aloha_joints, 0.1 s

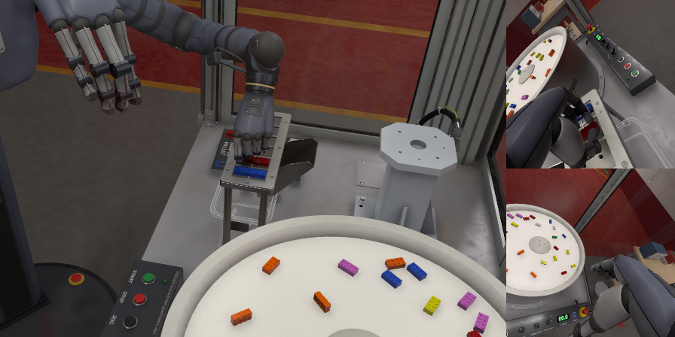R joints 118 10 -80 65 -102 94 -126, 611 -11 1379, 0 0 -100, 100 0 0, 96, tips 15 -12 123, 21 106 124, 4 106 125, -13 107 122, -28 104 102. L joints 5 54 6 104 81 -82 -42, 452 373 981, -2 0 -100, -60 80 1, 3, tips 18 -33 110, 18 -58 111, 7 -45 62, -10 -43 55, -22 -42 50. Torso joints 783. Base. Camera 1146 -297 1721, -55 56 -62, 68 73 6
[0.091, 0.934, 0.099, 1.816, 1.420, -1.427, -0.738, 0.03, 0.018, -0.033, 0.110, 0.018, -0.058, 0.111, 0.007, -0.045, 0.062, -0.010, -0.043, 0.055, -0.022, -0.042, 0.050, 2.058, 0.180, -1.393, 1.140, -1.775, 1.639, -2.202, 1.00, 0.015, -0.012, 0.123, 0.021, 0.106, 0.124, 0.004, 0.106, 0.125, -0.013, 0.107, 0.122, -0.028, 0.104, 0.102, 0.783, 0.000, 0.000, 0.000]

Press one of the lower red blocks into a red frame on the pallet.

[0.095, 0.934, 0.095, 1.816, 1.420, -1.427, -0.735, 0.00, 0.018, -0.040, 0.106, 0.019, -0.052, 0.107, 0.007, -0.045, 0.062, -0.010, -0.043, 0.055, -0.022, -0.042, 0.051, 2.058, 0.181, -1.393, 1.139, -1.775, 1.639, -2.204, 1.00, 0.015, -0.012, 0.123, 0.021, 0.106, 0.124, 0.004, 0.106, 0.125, -0.013, 0.107, 0.122, -0.028, 0.104, 0.102, 0.783, 0.000, 0.000, 0.000]
